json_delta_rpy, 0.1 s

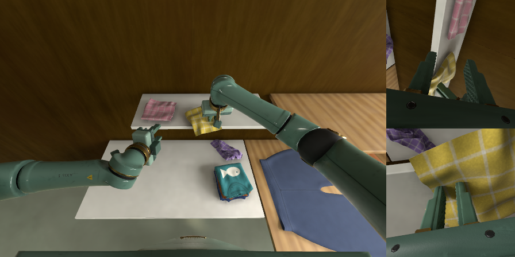R 573 -84 1178, 35 4 -94, -13 99 0, 16. L 458 131 1216, 91 -21 -37, 37 -2 93, 38. Base. Head 0 48. Camera 92 0 1645, 67 0 -74, 0 -100 0

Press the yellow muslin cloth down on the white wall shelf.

{"right": {"position": {"x": -3.0, "y": -0.5, "z": -0.6}}}
